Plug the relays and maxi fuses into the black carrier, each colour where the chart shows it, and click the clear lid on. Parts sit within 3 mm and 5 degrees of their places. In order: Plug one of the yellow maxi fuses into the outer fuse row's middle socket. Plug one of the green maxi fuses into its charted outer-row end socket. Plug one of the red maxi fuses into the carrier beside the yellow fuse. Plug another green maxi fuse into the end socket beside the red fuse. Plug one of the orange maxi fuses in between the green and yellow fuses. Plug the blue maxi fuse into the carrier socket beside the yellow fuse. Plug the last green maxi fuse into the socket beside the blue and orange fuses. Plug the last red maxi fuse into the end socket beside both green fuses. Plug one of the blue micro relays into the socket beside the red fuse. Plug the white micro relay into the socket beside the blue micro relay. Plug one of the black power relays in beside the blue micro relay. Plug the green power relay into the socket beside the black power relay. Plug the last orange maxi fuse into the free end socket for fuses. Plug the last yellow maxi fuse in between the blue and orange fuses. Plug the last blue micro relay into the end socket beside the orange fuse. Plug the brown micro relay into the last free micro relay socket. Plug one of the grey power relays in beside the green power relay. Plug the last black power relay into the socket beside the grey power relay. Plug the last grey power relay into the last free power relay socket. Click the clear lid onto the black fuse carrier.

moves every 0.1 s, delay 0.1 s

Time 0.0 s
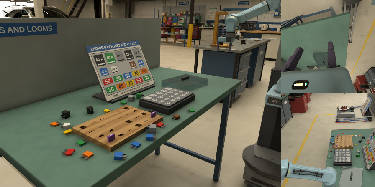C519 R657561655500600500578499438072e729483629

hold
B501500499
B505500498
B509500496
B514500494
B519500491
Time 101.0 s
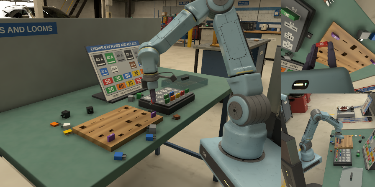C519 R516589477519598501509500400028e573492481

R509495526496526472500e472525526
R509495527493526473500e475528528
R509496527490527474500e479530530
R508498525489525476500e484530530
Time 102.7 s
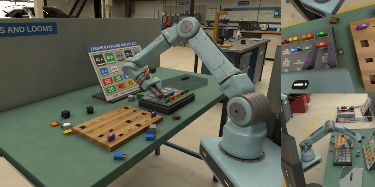C519 R522592499565557449438500422028e554517506

R500506500
R500506500
R500507500
R500508500
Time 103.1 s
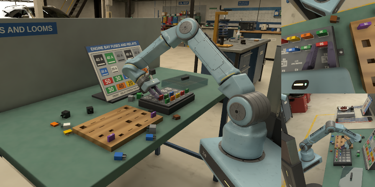C519 R522594499565556449438500421028e554518506

R500509500
R500510500
R500506500
R500503500
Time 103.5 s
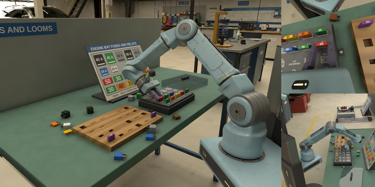C519 R522596499565556449438500421028e553520507

R500501500
R500499500
hold
hold
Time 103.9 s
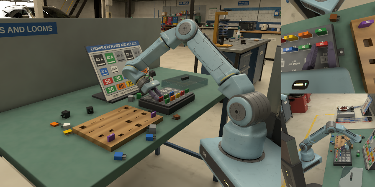C519 R523596499565556449438500421028e553519507

R500499500500500500510
R499499500500500500506
hold
hold
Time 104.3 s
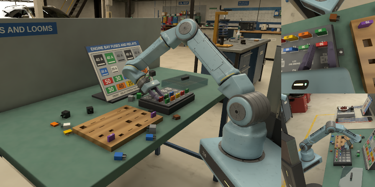C519 R522596499565557449438500421037e553519507

hold
R500500499
R497496499
R494486502
R491482502501503501500
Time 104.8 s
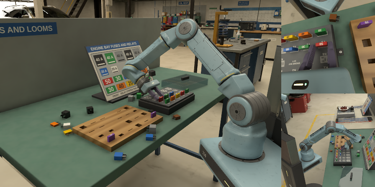C519 R522595498565557449438500421034e553519506

R489485496503508504500e507491496
R487491485506514506500e512485493
R485498475510520509500
R482502468513525510500
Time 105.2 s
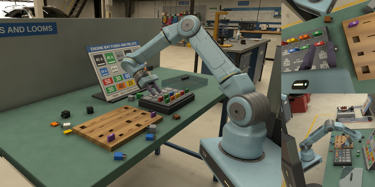C519 R517589496556562445430500429034e556515504

R481503466514527510500
R481503465516528509500
R481504464518530507500
R480504462519531505500
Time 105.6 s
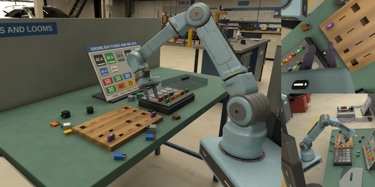C519 R510590482524580445408500461034e561502492

R481503463519530503500
R483502466518528502500
R485502469516526500500
R487503471515524498500
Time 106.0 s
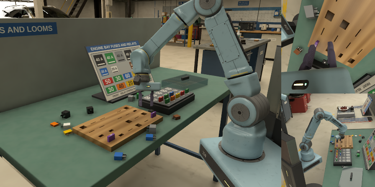C519 R502592466499594465400501504034e563491471

R488503472514522497500
R488502473513522496500
R488502473513522494500
R488502472513523493500e483504473
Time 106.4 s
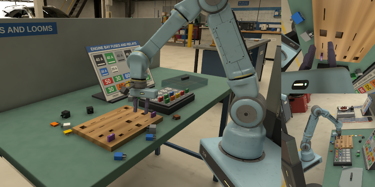C519 R496593454495599487407500538034e560488456

R488503470513524492500
R488503468512526490500
R486504463512529487500
R485504459513533483500
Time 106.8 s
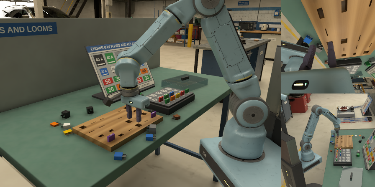C519 R491594441507600506427501568034e551491443

R484505454512535481500
R485505453509535480500
R486504455506534479500
R487504458503531480500e461540488
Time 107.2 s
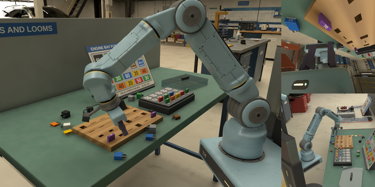C519 R485596421539591512470500595034e532505429

R491506466500524484500
R496509481499515491500
R500508492499507496500
R501504498
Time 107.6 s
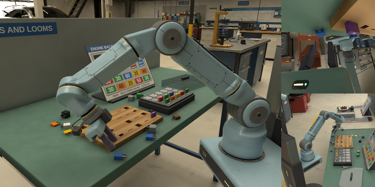C519 R481598407560580497505499600034e520518425

hold
hold
hold
R502507500500501500496
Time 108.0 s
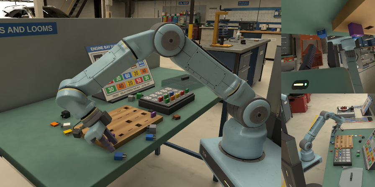C519 R481599406561579496507500600034e519519425

R505514500
R507519499e499503494
R508519499e500503489
R506514499e500502491
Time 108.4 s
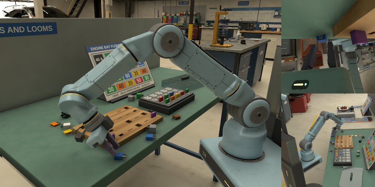C519 R483604406561579495508500600030e519520424

R502507500e500501497
Re500501500
hold
hold
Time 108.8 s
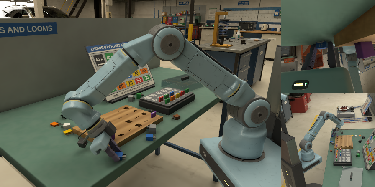C519 R485608406561579495508500600030e519521421

hold
R500500500500500500482
hold
hold
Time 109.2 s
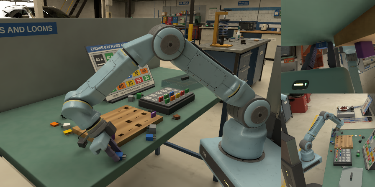C519 R485608406561579495508500600028e519521421

hold
hold
hold
R500499501
R501491503500498501500
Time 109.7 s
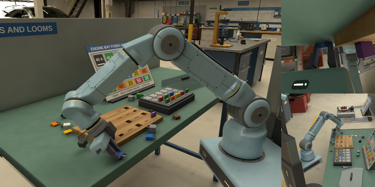C519 R485608406561579495508500600022e519521421

R502484508500495504500
R505484520499486509500
R508488532499478513500
R510491542498472517500
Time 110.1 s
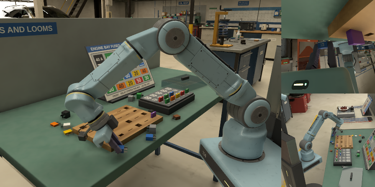C519 R486603411556583501498501600022e523515423

R510493546496468520500
R511493547493466520500
R511493545490467518500
R511493544489468516500
